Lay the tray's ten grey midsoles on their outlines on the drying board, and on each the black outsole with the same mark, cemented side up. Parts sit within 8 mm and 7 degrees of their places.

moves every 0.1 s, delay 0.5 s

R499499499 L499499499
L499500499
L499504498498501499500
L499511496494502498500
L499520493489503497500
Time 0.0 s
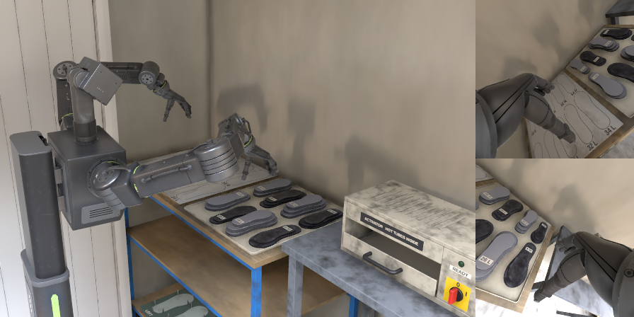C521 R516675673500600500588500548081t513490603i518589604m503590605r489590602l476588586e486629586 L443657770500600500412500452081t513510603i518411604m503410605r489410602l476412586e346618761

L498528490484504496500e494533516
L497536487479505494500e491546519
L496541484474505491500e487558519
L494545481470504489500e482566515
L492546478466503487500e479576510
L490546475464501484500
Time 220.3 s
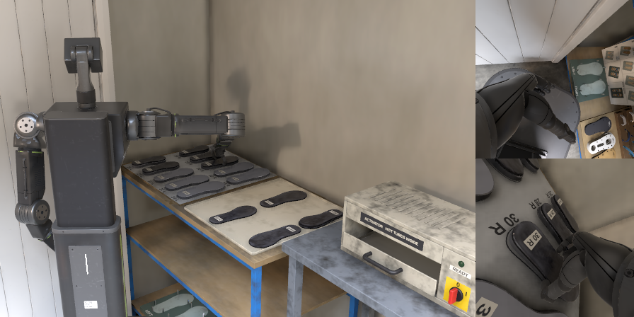C521 R480734850518597514445498583042t512503598i512578600m505537553r492535548l481535544e495662759 L364833762588548500541425448081t513510603i518411604m503410605r490410602l476412586e314731718

hold
Rl500500501
hold
hold
R499495499
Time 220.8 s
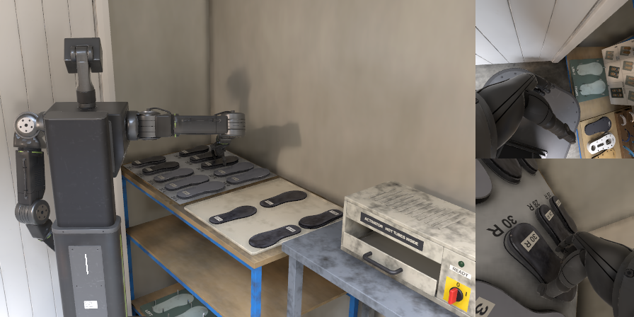C521 R479732851518597514445498583047t513499603i513580603m505537562r492533555l482533549e495661758 L364833762588548500541425448081t513510603i518411604m503410605r490410602l476412586e314731718

R499491499
R499486499
R499484499
R499487499
hold
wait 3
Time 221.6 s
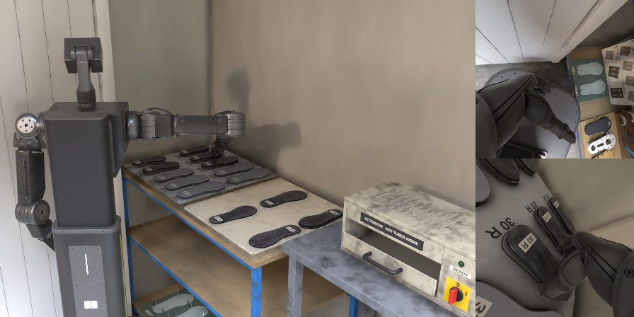C521 R479730850518597514445498583047t513498602i513580603m505537562r492533555l482533550e495661758 L364833762588548500541425448081t513510603i518411604m503410605r490410602l476412586e314731718

hold
Rt500498501i500503501
Rt500495501i500506501
Rt500494501i500507500
Rt500494500i500505500
Rt500496500i500503500
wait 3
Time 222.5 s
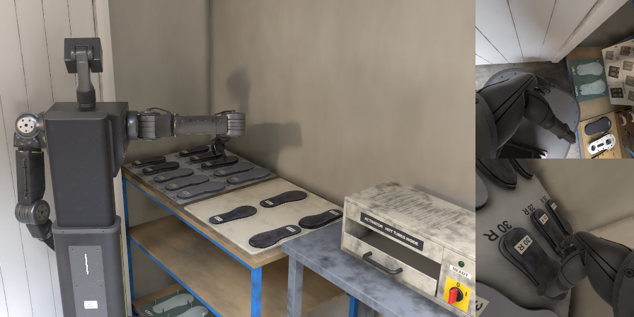C521 R479727850518597514445498583050t512497603i513582604m505537562r492533555l482533550e495660757 L364833762588548500541425448081t513510603i518411604m503410605r490410602l476412586e314731718

R502496495501502500500t500504501i500495501
R506494490501506500500
R513494481501512501500t500506501i500496501
R519495471502519501500t500504501i500496501
R527497460502526502500t500509502i500490502m500500499r500501499l500500499
R534498452503532502500t500502501i500497501m500499500r500501500l501500500e502491448
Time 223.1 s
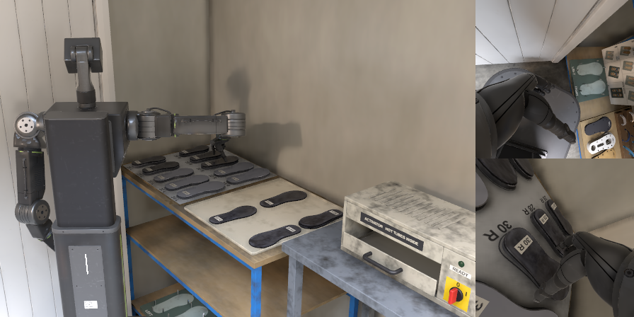C521 R479727850518597514445498583060t512490603i512589604m505537562r492533555l482533550e495660757 L364833762588548500541425448081t513510603i518411604m503410605r490410602l476412586e314731718

R539499446504536502500t500508501i500492501m500500499r500500499l500500499e499492444
R541499443504538503500t501514501i501487501m500500497r500500497l500500498e496495442
R541499441504539503500t501517500i501484500m500500497l500500498e493497443
R542499441504540503500i501489500m500500497l501500498e490501445
R542499441504540503500t499486498i499516498m500500503r500500502l500500502e487504448
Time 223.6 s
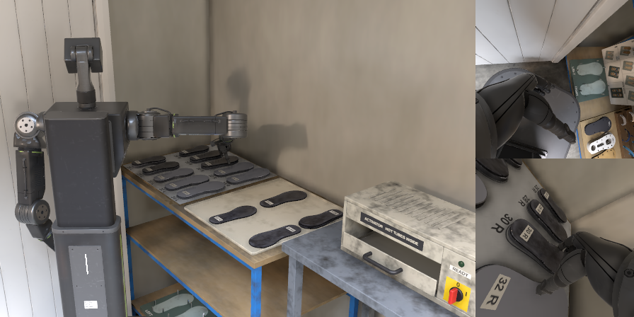C521 R485726843519597512461496592048t513498605i513580606m505537562r492534555l482533550e497658747 L364833762588548500541425448081t513510603i518411604m503410605r490410602l476412586e314731718

R543499441504540503500t499482498i499519498e483508452
R543500440503540503500e482509456
R543500440503540502500r500500502e482510460
R543500440503540502500e482510464
R543500441503540502500e483510469
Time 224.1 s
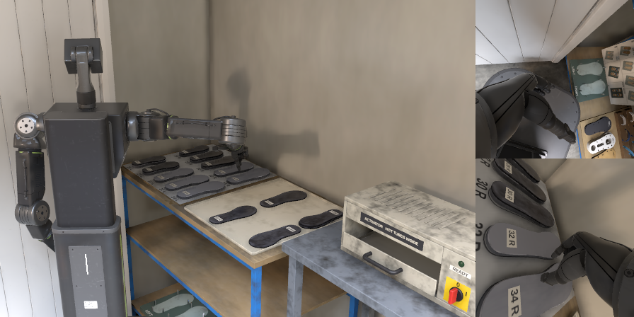C521 R504726818521598507517490598022t513516606i514563607m505537559r492534552l482533547e495656725 L364833762588548500541425448081t513510603i518411604m503410605r490410602l476412586e314731717

R544500441503540503500e484509473
R544499441503540503500
R544499440503540502500
R544499440503541502500
R544499440503541502500
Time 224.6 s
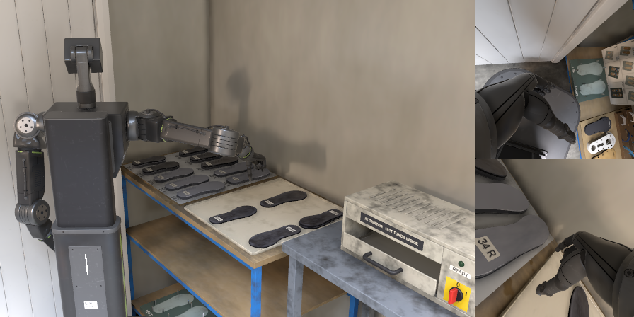C521 R521726794519598501566487574049t513497604i513581605m505537562r492534556l482533550e488660707 L364833762588548500541425448081t513510603i518411604m503410605r490410602l476412586e314731718

R544499440503541503500e496509496
R544499440503540503500
R544499441503540503500
R544499440503540502500e508496510
R543499441503540502500e512492516
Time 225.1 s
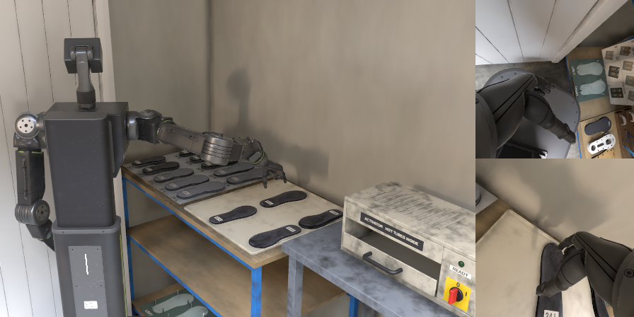C521 R539726770514599497595487527049t513497604i513581605m505537562r492534556l482533550e482663698 L364833762588548500541425448081t513510603i518411604m503410605r490410602l476412586e314731718

R543498441502540502500e516487522
R543497442503540502500e519492528
R540497447502536502500
R535497454502532502500
R526498465502525501500
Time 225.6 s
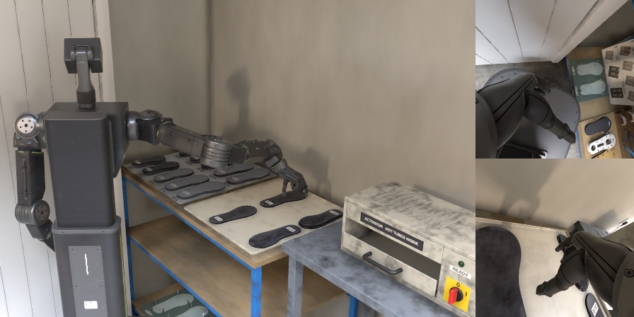C521 R556726745507600496596492472049t513497604i513581605m505537562r492534556l482533550e481665697 L364833762588548500541425448081t513510603i518411604m503410605r490410602l476412586e314731718

R518498475501518500500
R511497486
R505497494500505500500
hold
hold
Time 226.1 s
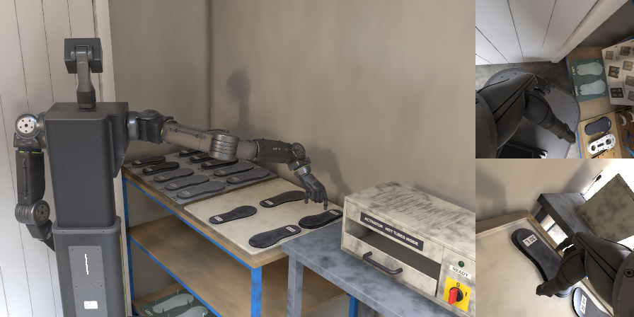C521 R572726723502600498571497429049t513497604i513582605m505537562r492534556l482533550e488663707 L364833762588548500541425448081t513510603i518411604m503410605r490410602l476412586e314731718

hold
hold
hold
R499499501
R499499502
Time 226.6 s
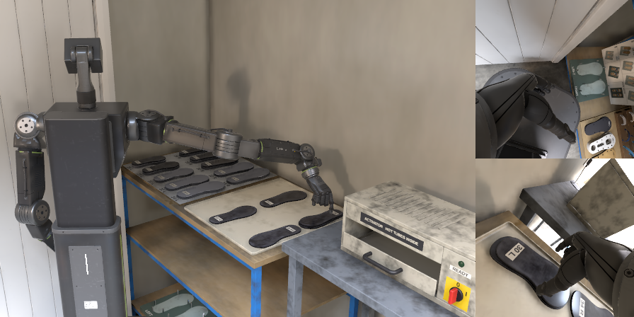C521 R576726718501600499561498421049t513497604i513582605m505537562r492534556l482533550e491664713 L364833762588548500541425448081t513510603i518411604m503410605r490410602l476412586e314731718

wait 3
R499508500500501500500
R498517500500502500500
R498523500500503500500
R499521500
R499517500
R499512500t500504500i500496500
R498507500t500506500i500494500
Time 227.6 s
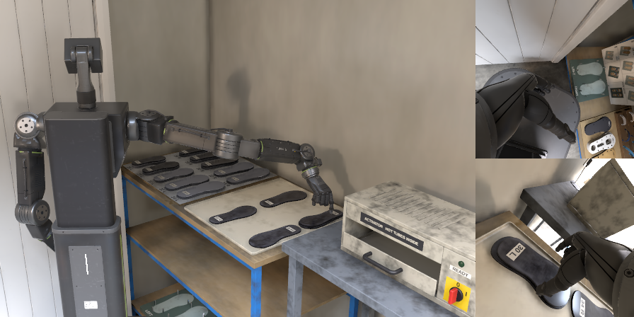C521 R576726719501600499561498421049t513497604i513582605m505537562r492534556l482533550e491664714 L364833762588548500541425448081t513510603i518411604m503410605r490410602l476412586e314731718

R498504501i500494500
Rt500505500i500494500
Rt500505500i500498500
Rt500502500i500497500
Rt500507501i500491501m500500499r500500499
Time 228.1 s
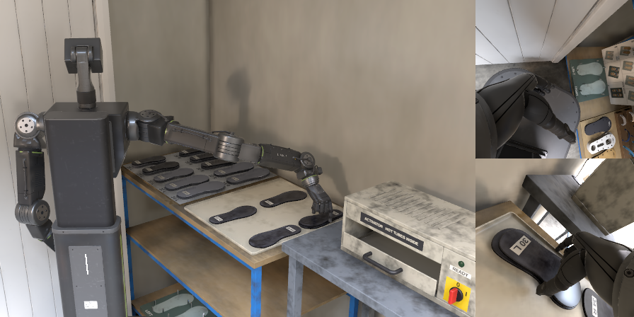C521 R576735718501600498559498419048t513498604i513580605m505537562r492534556l482533550e492668717 L364833762588548500541425448081t513510603i518411604m503410605r490410602l476412586e314731718

Ri500490501m500500497r500500497l500500498
Rt501508500i501490500l501500498
R499500500t500509500i501490500m500500497r500500497
Rt500510500i501489500m500500497r500500498l501500498
Rt500512500i501488500r500500498
hold
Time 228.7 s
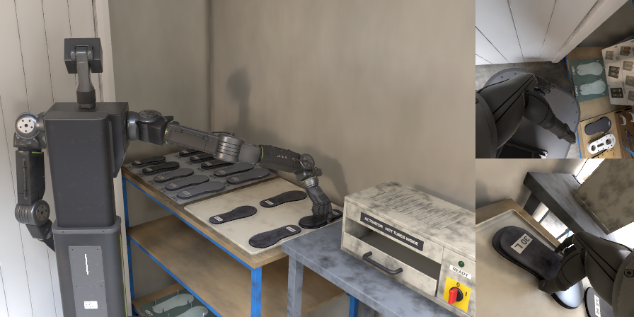C521 R576736718501600498559498419039t513504604i512575605m505537562r492534556l482533550e492669718 L364833762588548500541425448081t513510603i518411604m503410605r490410602l476412586e314731718

Rt500514499i501486499m500500497r499500498l500500498
hold
Rr500500498
R499499500t501514499m500501498r500501498l500501499
R499498500
hold
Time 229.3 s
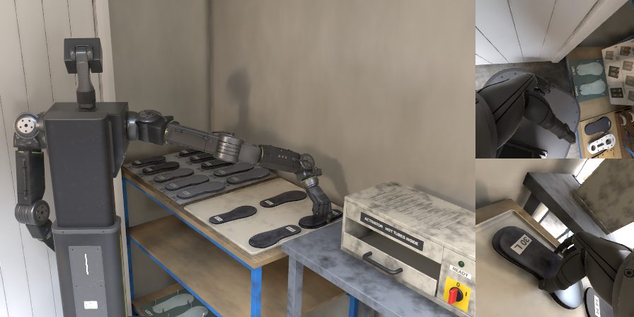C521 R576736718501600498559498419038t513505605i513573605m505537557r492534551l483533546e492669718 L364833762588548500541425448081t513510603i518411604m503410605r490410602l476412586e314731718

R499497500
R499496500r500501499l500501499
R499495500
R499494500
R498493500
R498492501
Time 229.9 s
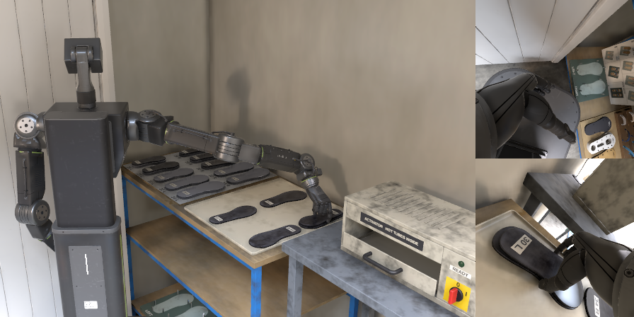C521 R576735718501600498559498419037t513505605i512572605m505538553r492535548l482534544e492669718 L364833762588548500541425448081t513510603i518411604m503410605r490410602l476412586e314731718

R498489501
R499486500
R496481503501497501500
R491476508503492502500
R483476518506484505500e491483474
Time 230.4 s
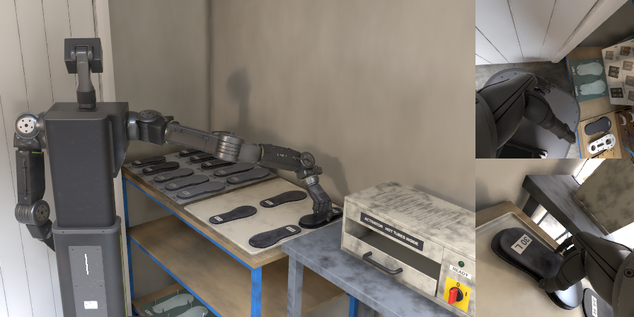C521 R576734718501600498559498419037t513506604i513572605m505538553r492535548l482535543e492668717 L364833762588548500541425448081t513510603i518411604m503410605r490410602l476412586e314731718

R472481530509476508500e488481469
R462489541510469510500
R456495548509465512500
R452497552508463512500
R451498554506462512500
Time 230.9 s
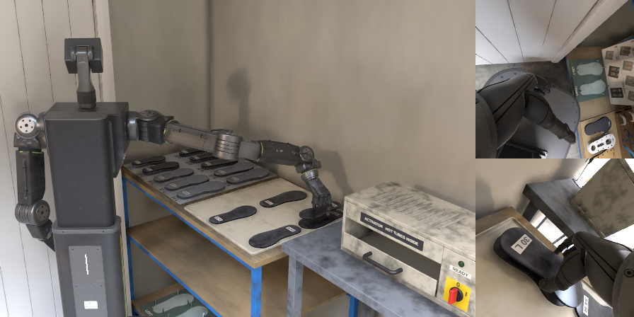C521 R575727720499600500563500422037t513506604i513572605m505538553r492535548l482535543e491665714 L364833762588548500541425448081t513510603i518411604m503410605r490410602l476412586e314731718

R449499555504461511500
R449499555503461509500
R448500555502461508500
R447500555501461507500e501502502
R446500555500460506500
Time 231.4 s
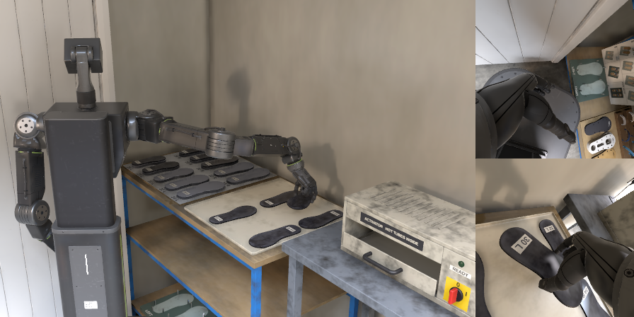C521 R561724735486599508586516451037t513506604i513572605m505538553r492535548l482535543e485659702 L364833762588548500541425448081t513510603i518411604m503410605r490410602l476412586e314731718

R446500554500460504500
R445499554500461503500
R444499553500461502500
R443499552500461502500e511502518
R443500551500461501500e511503520
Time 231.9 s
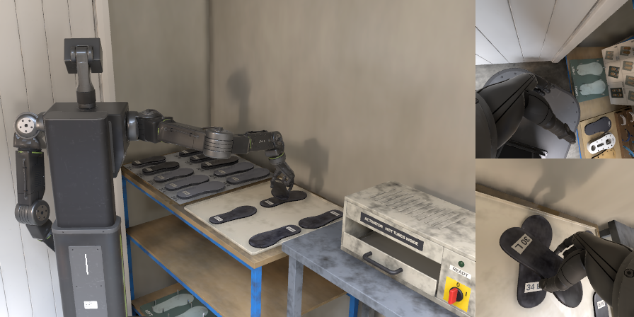C521 R539724758471596497596529507037t513506604i513572605m505538553r492535548l482535543e483658699 L364833762588548500541425448081t513510603i518411604m503410605r490410602l476412586e314731718

R442500551500461501500e513503525
R441500550500461501500e515502530
R440499549501461501500e515501534
R440499548501461501500e515501538
R439499547502461500500e514501542
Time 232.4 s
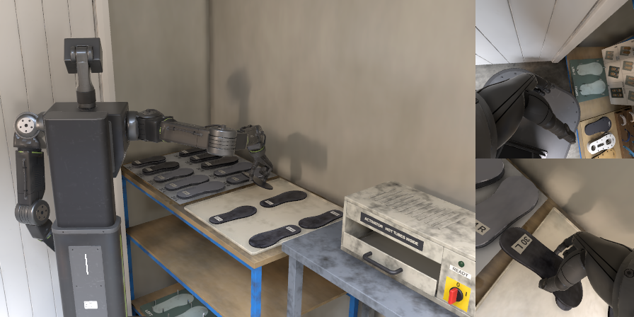C521 R518724779474595481578532554037t513506604i513572605m505538553r492535548l482535543e486658704 L364833762588548500541425448081t513510603i518411604m503410605r490410602l476412586e314731718

R438500546502461500500e513502546
R438500545503461500500
R438499544504461500500
R437499543505461501500
R437499542506461501500
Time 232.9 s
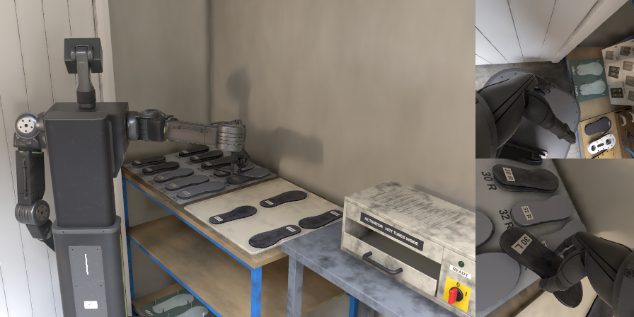C521 R498724796486595471544532584037t513506604i513572605m505538553r492535548l482535543e492658715 L364833762588548500541425448081t513510603i518411604m503410605r490410602l476412586e314731718

R437499542507461502500
R437499541509461504500
R438499540510461506500
R438499540512461508500
R442499538512464509500
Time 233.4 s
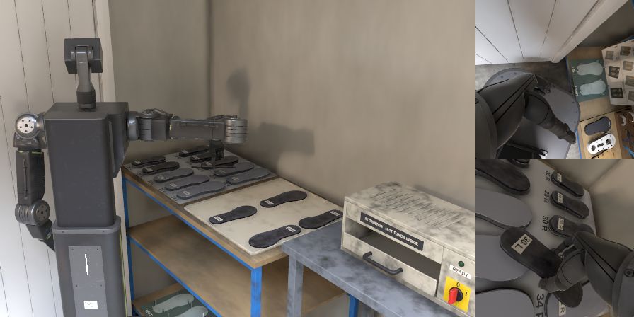C521 R472724816504596472489528595037t513506604i513572605m505538553r492535548l482535543e496659735 L364833762588548500541425448081t513510603i518411604m503410605r490410602l476412586e314731717

R447499534512467510500e489501545
R457500528510473510500
R468499521508480509500
R479499514506487506500
R488499507504493504500
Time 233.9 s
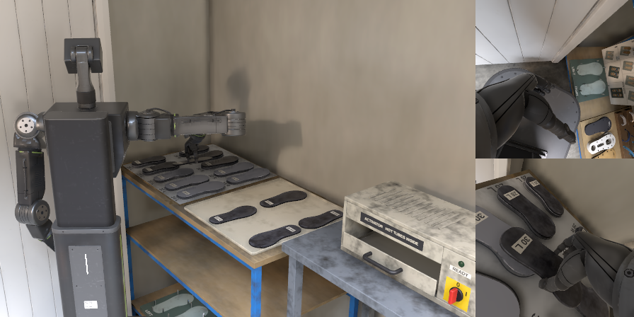C521 R448724833509599488440515578037t513506604i513572605m505538553r492535548l482535543e496659756 L364833762588548500541425448081t513510603i518411604m503410605r490410602l476412586e314731717

R494499503
hold
hold
hold
R499499499
